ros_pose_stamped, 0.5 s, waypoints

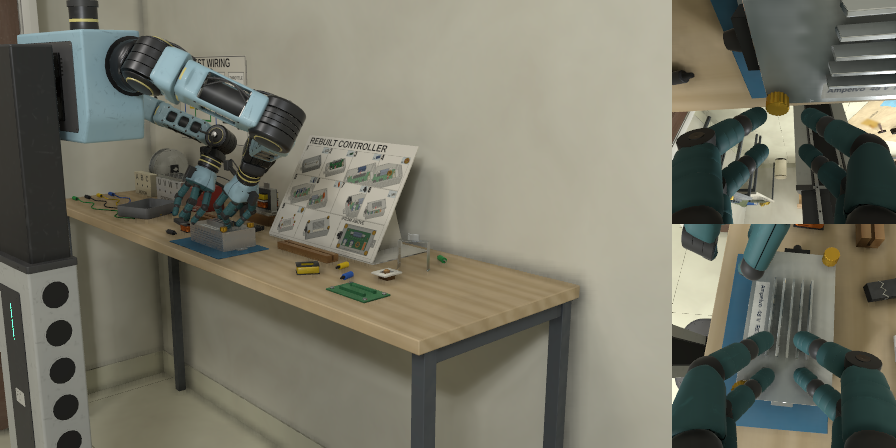R 380 -48 77, 0 58 -82, 100 1 1, 16, tips 19 -16 131, 19 16 131, -19 17 131, -19 -17 131. L 328 78 76, -50 9 -86, -18 -98 0, 28, tips 18 22 131, 19 -22 131, -19 -22 131, -19 22 131. Base. Camera -717 -1578 461, 68 70 -21, 72 -69 -1
right_pose: {position: {x: 0.3805, y: -0.0478, z: 0.0774}, orientation: {x: -0.669, y: -0.679, z: -0.214, w: 0.213}}
right_gripper: {position: 0.0156}
right_thumb: {thumb_x: 0.0188, thumb_y: -0.0161, thumb_z: 0.1310}
right_index: {index_x: 0.0186, index_y: 0.0158, index_z: 0.1312}
right_middle: {middle_x: -0.0186, middle_y: 0.0166, middle_z: 0.1313}
right_ring: {ring_x: -0.0186, ring_y: -0.0166, ring_z: 0.1312}
left_pose: {position: {x: 0.3285, y: 0.0784, z: 0.0759}, orientation: {x: -0.961, y: 0.085, z: 0.261, w: 0.024}}
left_gripper: {position: 0.0275}
left_thumb: {thumb_x: 0.0181, thumb_y: 0.0218, thumb_z: 0.1309}
left_index: {index_x: 0.0186, index_y: -0.0220, index_z: 0.1311}
left_middle: {middle_x: -0.0186, middle_y: -0.0217, middle_z: 0.1310}
left_ring: {ring_x: -0.0186, ring_y: 0.0216, ring_z: 0.1314}
base: {forward: 0.0000, left: 0.0000, turn_left: 0.000}

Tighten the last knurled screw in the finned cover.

right_pose: {position: {x: 0.3799, y: -0.0485, z: 0.0865}, orientation: {x: -0.669, y: -0.679, z: -0.212, w: 0.216}}
right_gripper: {position: 0.0615}
right_thumb: {thumb_x: 0.0188, thumb_y: -0.0391, thumb_z: 0.1310}
right_index: {index_x: 0.0186, index_y: 0.0388, index_z: 0.1312}
right_middle: {middle_x: -0.0186, middle_y: 0.0519, middle_z: 0.1292}
right_ring: {ring_x: -0.0186, ring_y: -0.0592, ring_z: 0.1281}
left_pose: {position: {x: 0.3310, y: 0.0811, z: 0.0950}, orientation: {x: -0.963, y: 0.083, z: 0.256, w: 0.024}}
left_gripper: {position: 0.0272}
left_index: {index_x: 0.0186, index_y: -0.0215, index_z: 0.1312}
left_middle: {middle_x: -0.0186, middle_y: -0.0218, middle_z: 0.1310}
left_ring: {ring_x: -0.0186, ring_y: 0.0217, ring_z: 0.1313}
base: {forward: -0.0001, left: 0.0000, turn_left: 0.000}
